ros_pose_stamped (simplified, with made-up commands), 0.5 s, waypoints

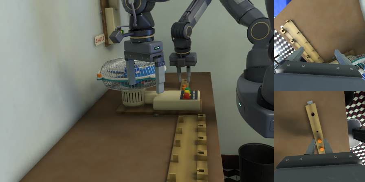R 385 -203 50, -2 -14 -99, -99 16 0, 28. L 462 289 182, 0 0 -100, 78 -63 0, 110. Base. Camera 311 1009 407, 23 -92 -31, -97 -21 -8
right_pose: {position: {x: 0.3850, y: -0.2028, z: 0.0495}, orientation: {x: 0.648, y: -0.758, z: 0.046, w: 0.054}}
right_gripper: {position: 0.0280}
left_pose: {position: {x: 0.4623, y: 0.2894, z: 0.1816}, orientation: {x: -0.903, y: -0.430, z: 0.000, w: 0.000}}
left_gripper: {position: 0.1100}
base: {forward: 0.0000, left: 0.0000, turn_left: 0.000}

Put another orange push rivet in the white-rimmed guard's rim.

right_pose: {position: {x: 0.3851, y: -0.2008, z: 0.0295}, orientation: {x: 0.648, y: -0.758, z: 0.050, w: 0.056}}
left_pose: {position: {x: 0.4623, y: 0.2895, z: 0.1814}, orientation: {x: -0.903, y: -0.430, z: 0.001, w: 0.000}}
base: {forward: 0.0000, left: 0.0002, turn_left: 0.000}
